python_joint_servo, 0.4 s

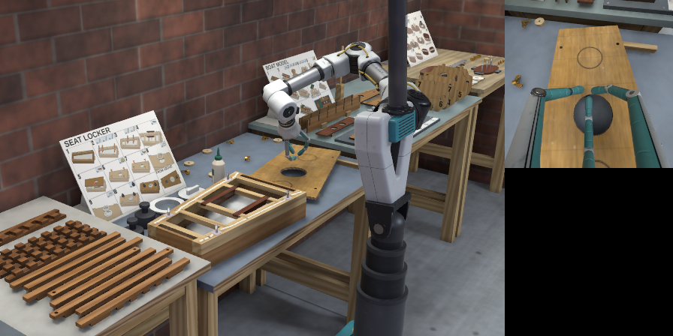R joints 114 39 -116 108 -103 100 85, 516 -279 83, 14 -56 -82, -92 23 -32, 15, tips 0 -17 197, 11 6 196, -11 6 196. Torso joints 277. Base. Camera -725 1713 971, 54 -75 -37, -81 -59 1
arm.servo_j([1.990, 0.689, -2.031, 1.893, -1.801, 1.745, 1.488])
arm.gripper.move(0.015)
arm.move_thumb(0.000, -0.017, 0.197)
arm.move_index(0.011, 0.006, 0.196)
arm.move_middle(-0.011, 0.006, 0.196)
torso.move(0.277)
base.move(0.000, 0.000, 0.000)

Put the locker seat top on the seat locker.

arm.servo_j([1.978, 0.648, -2.066, 1.908, -1.839, 1.780, 1.489])
arm.gripper.move(0.034)
arm.move_thumb(0.000, -0.023, 0.199)
arm.move_index(0.020, 0.011, 0.200)
arm.move_middle(-0.020, 0.011, 0.200)
